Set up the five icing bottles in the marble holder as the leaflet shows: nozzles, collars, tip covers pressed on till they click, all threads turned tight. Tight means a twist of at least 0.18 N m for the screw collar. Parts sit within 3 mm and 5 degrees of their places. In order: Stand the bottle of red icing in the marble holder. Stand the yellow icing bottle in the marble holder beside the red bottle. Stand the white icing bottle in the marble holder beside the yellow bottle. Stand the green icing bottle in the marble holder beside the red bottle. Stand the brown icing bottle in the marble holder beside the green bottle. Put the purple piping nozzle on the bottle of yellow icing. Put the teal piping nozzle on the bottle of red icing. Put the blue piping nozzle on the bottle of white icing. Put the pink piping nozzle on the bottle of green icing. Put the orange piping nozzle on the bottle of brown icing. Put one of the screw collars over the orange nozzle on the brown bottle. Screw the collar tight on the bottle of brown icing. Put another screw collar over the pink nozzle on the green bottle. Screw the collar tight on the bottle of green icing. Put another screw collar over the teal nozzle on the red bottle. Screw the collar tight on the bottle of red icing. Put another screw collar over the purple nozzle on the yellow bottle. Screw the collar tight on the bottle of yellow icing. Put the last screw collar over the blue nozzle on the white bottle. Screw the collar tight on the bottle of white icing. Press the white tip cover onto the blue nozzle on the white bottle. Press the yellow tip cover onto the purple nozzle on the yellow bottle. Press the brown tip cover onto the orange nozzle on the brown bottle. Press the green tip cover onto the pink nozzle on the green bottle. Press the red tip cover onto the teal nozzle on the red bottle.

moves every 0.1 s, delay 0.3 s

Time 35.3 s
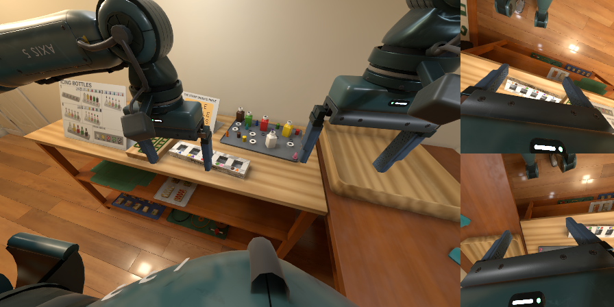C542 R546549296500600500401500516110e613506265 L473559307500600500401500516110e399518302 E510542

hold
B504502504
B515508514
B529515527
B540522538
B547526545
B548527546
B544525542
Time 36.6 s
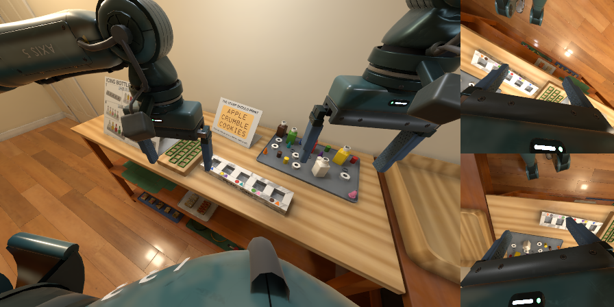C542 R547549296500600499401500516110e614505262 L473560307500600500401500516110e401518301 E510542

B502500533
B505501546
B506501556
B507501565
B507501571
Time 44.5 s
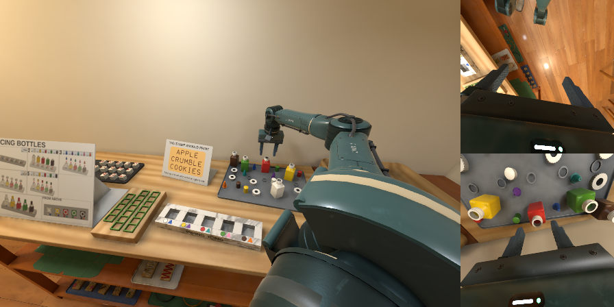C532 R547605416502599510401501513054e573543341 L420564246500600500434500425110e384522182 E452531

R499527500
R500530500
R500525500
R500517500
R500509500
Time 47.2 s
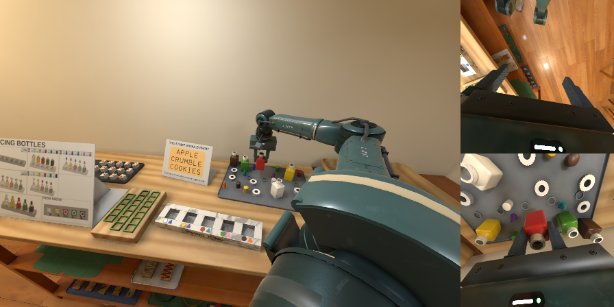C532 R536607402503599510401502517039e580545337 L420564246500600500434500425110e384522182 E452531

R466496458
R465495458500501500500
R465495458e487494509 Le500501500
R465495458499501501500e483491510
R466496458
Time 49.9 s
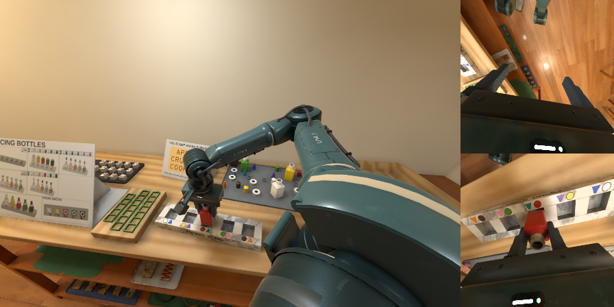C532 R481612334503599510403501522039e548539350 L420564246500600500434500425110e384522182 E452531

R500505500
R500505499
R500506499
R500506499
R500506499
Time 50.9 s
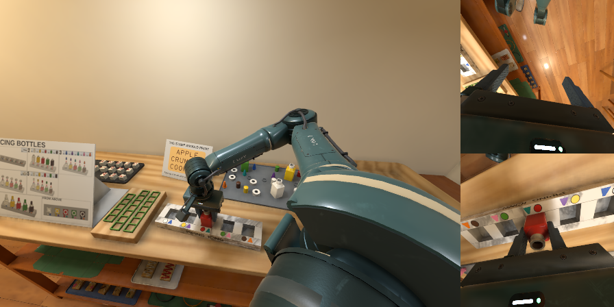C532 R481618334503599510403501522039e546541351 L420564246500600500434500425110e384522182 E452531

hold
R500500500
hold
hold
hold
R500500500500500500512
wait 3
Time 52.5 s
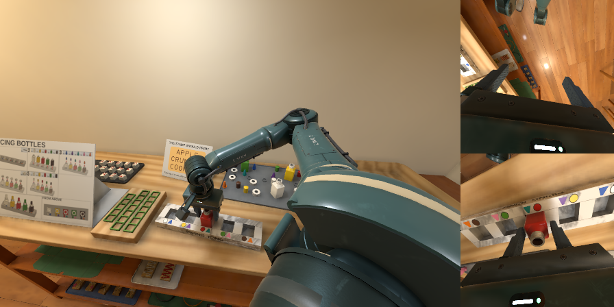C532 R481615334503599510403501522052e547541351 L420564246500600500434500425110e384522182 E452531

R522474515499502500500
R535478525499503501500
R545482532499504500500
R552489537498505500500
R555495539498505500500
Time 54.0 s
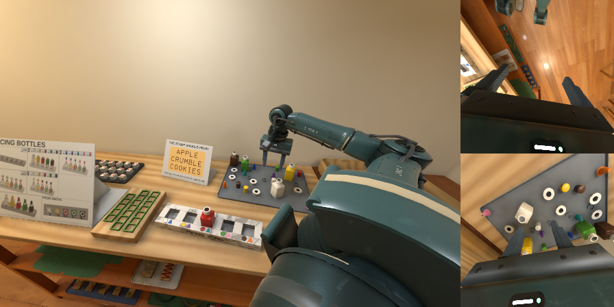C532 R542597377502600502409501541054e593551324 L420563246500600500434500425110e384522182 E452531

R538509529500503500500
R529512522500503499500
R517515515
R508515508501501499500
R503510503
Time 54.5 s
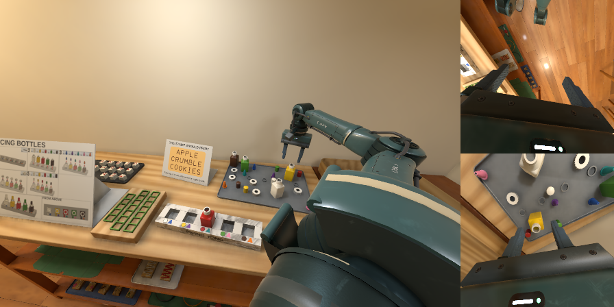C532 R570600397500600498412501548054e592550326 L420564246500600500434500425110e384522182 E452531

hold
hold
hold
R500509501
R499520501
R499528500
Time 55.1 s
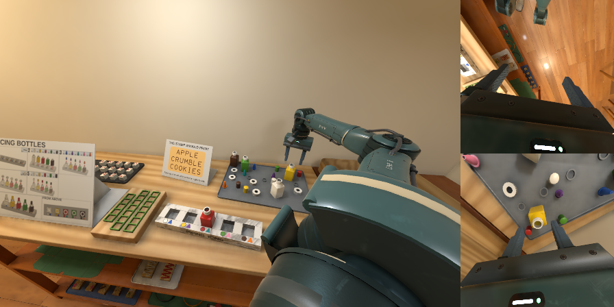C532 R573605399501600499413501550054e590549327 L420564246500600500434500425110e384522182 E452531

R500530500
R501525500
R500517500
R500509500
R500504500
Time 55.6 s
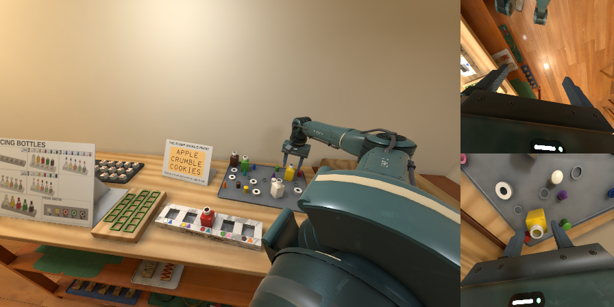C532 R573616399501600499413502550054e589549328 L420564246500600500434500425110e384522182 E452531

hold
hold
hold
R500500500500500500460
R500500500500500500460
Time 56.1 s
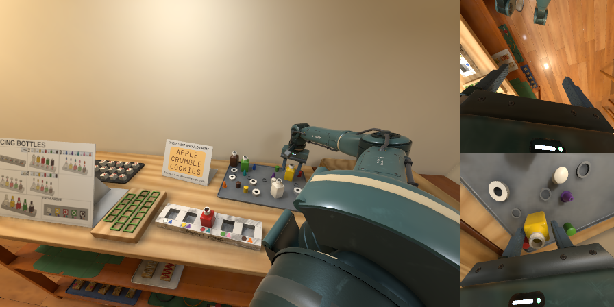C532 R573621399501600499413501550054e589549329 L420564246500600500434500425110e384522182 E452531

R500500500500500500460
R500500500500500500460
R500500500500500500490
R500500500500500500490
R500500500500500500490
hold
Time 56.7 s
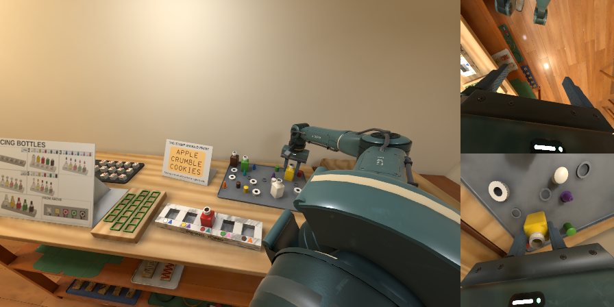C532 R573621399501600499413501550040e589549329 L420564246500600500434500425110e384522182 E452531

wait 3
R499488500
R496475499
R487464496500499501500e504503495
R476461492500498500500e503504496
R464465488500497500500
R457473485500497500500
R452483483500497500500
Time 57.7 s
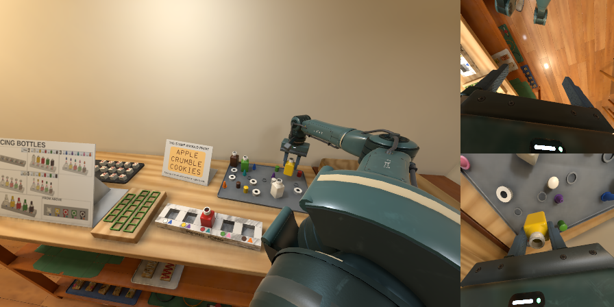C532 R569610398500600499413501549039e590549328 L420564246500600500434500425110e384522182 E452531

R450490481499496500500
R448494480499496500500
R448495479500496500500
R449494477500496500500
R451492476500496501500
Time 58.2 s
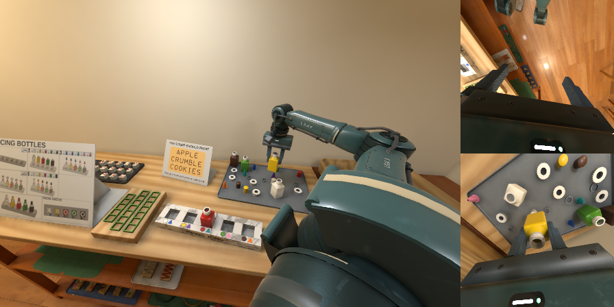C532 R548600391501600500410501544039e589548329 L420564246500600500434500425110e384522182 E452531

R451490475500496501500
R452489474500496500500
R452489473499496500500
R453489473500497501500e475488515
R454490471500497501500e472485515
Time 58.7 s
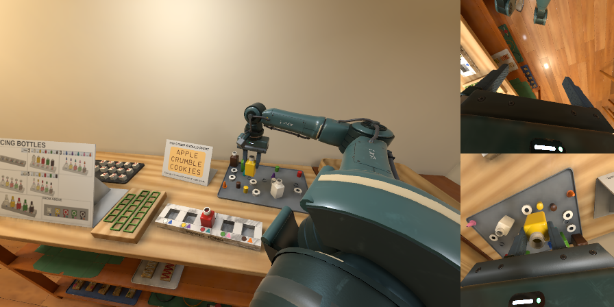C532 R518595377501600500407501537039e581545336 L420564246500600500434500425110e384522182 E452531

R454491470500496500500
R455494469500496500500
R455497468500496500500
R456502467500496501500
R457508466499496501500e459491510
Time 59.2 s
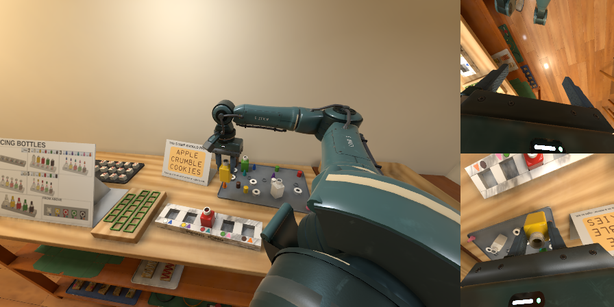C532 R496590363501600501405501531039e567538344 L420564246500600500434500425110e384522182 E452531

R460517467499496500500e460493508
R464525470500497500500e460497506
R472532476500498501500
R481533484500498501500
R491530492
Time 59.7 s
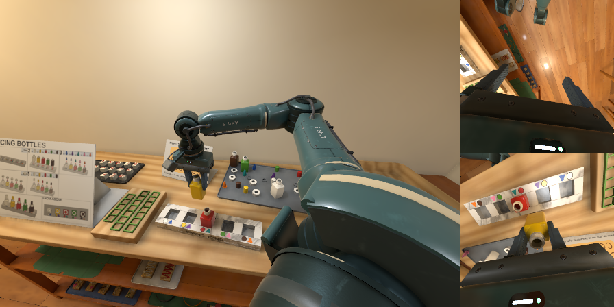C532 R471595344502600500403502523039e546533350 L420564246500600500434500425110e384522182 E452531

R497522497
R500512499
hold
hold
hold
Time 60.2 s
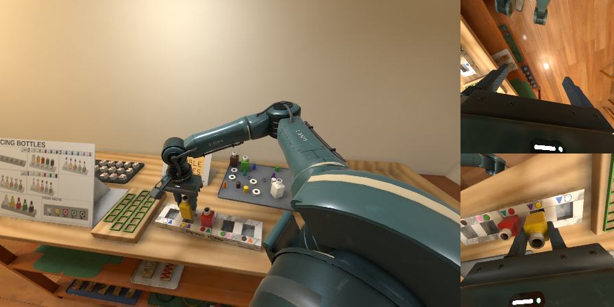C532 R464609338501600501402501521039e535537351 L420564246500600500434500425110e384522182 E452531

R500500501
R500502501
R500504501
R500505501
R500505500
R500505500
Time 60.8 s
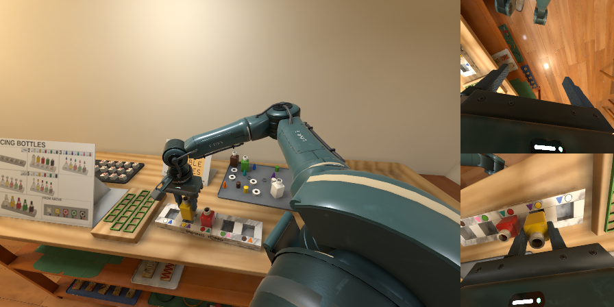C532 R464610338501600501402501521039e534537351 L420564246500600500434500425110e384522182 E452531

R500505500
R500505500
R500505500
R500505500
R500505500
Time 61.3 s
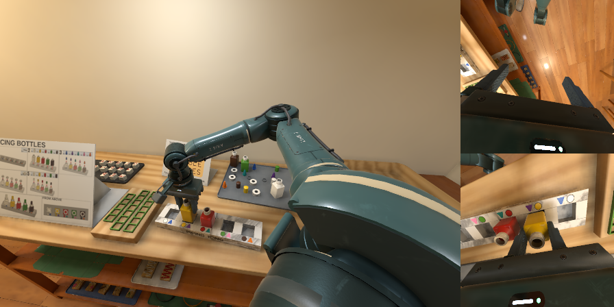C532 R464613338501600501402501521039e534539352 L420564246500600500434500425110e384522182 E452531

R500506500
R500506500
R499505500
R500504500
R500504500
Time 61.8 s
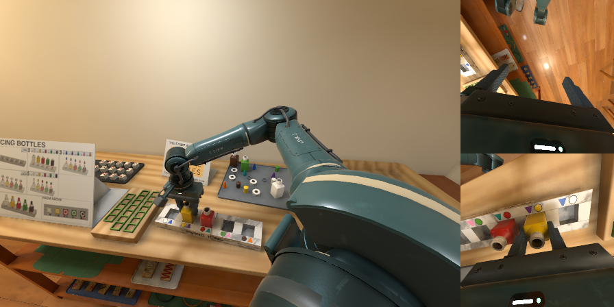C532 R464617338501600501402501521039e534540352 L420564246500600500434500425110e384522182 E452531

R500504500
R500503500
hold
hold
R500502500500500500512
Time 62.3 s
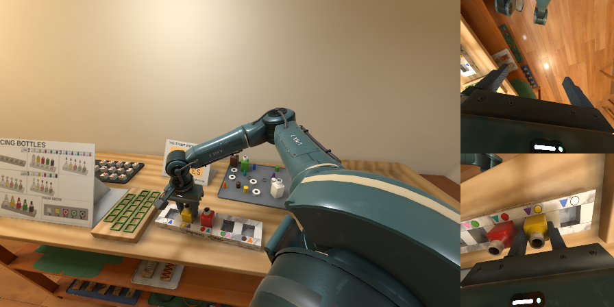C532 R464619338501600501402501521039e533541352 L420564246500600500434500425110e384522182 E452531

hold
hold
hold
hold
hold
R500488500
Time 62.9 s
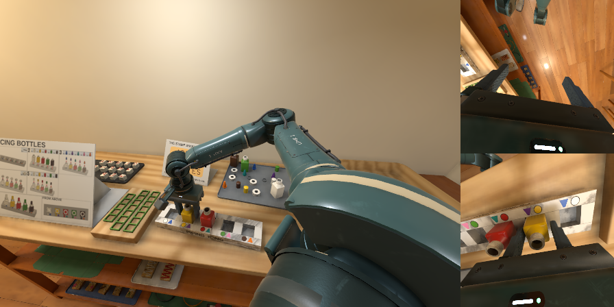C532 R464619338501600501402501521051e533541352 L420564246500600500434500425110e384522182 E452531

R501475500500500500503
R501468501500501500500
R504467502e506485498
R512470504500504499500
R521474508500507500500
R533479513500511500500
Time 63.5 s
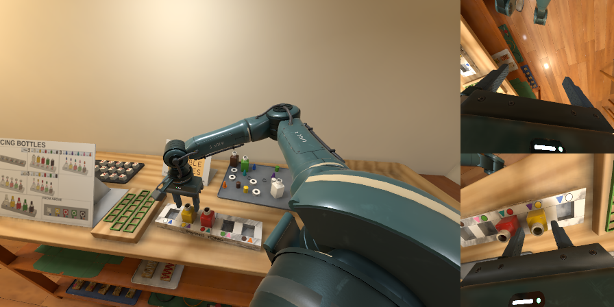C532 R464611338501600501402501522054e535538352 L420564246500600500434500425110e384522182 E452531

R543482517500514500500
R548488519499516500500
R550494519499516499500
R551499519500516499500
R551501520500517499500
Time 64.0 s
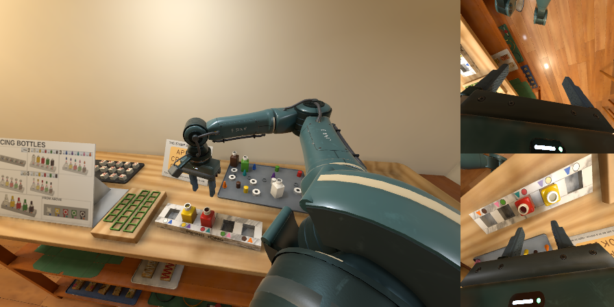C532 R480597344501600500408500540054e551535349 L420564246500600500434500425110e384522182 E452531

R551502520500517500500
R551503520500517500500
R551503519500516499500
R550502519500516499500
R550501520501517499500e527517472
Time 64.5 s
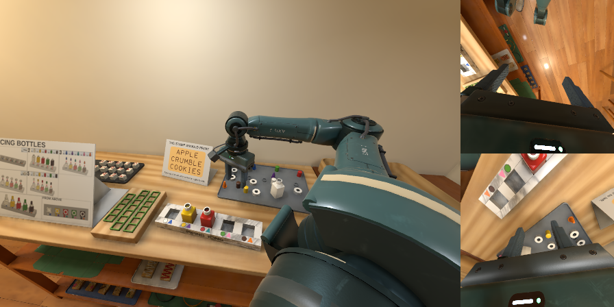C532 R507596355500600499425501566054e577543339 L420564246500600500434500425110e384522182 E452531

R551502520501517499500e522517474
R549505519500516500500e518515476
R546507517500515500500
R538509515500513499500
R530511512500510499500
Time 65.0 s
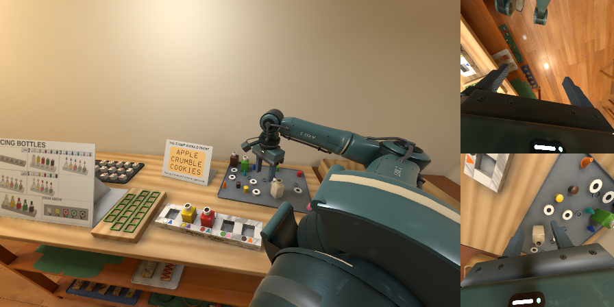C532 R534598365500600499448501586054e593552324 L420564246500600500434500425110e384522182 E452531

R518514507500506500500
R509515503
R504510501
R501504501
hold
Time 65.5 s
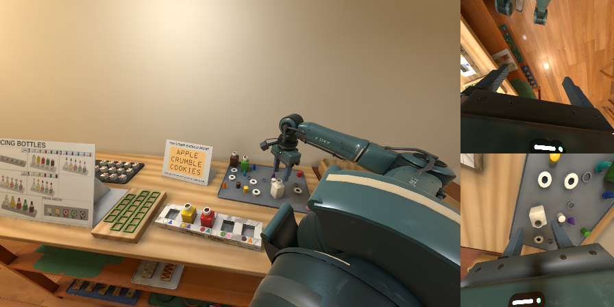C532 R550604371500600499465501594054e599555316 L420564246500600500434500425110e384522182 E452531

hold
R499509500
R499519500501500500500e500504499
R500528500
R500530501
R500524501
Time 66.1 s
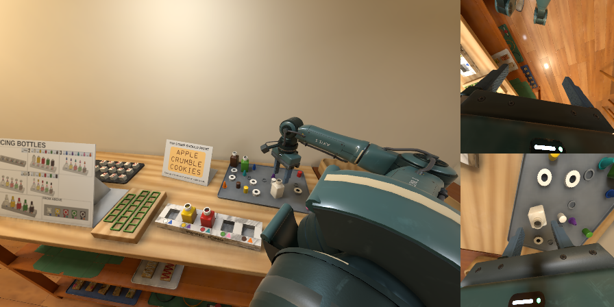C532 R550607372500600499465501594054e599555316 L420564246500600500434500425110e384522182 E452531

R500516500
R500509499
R500505500
hold
hold
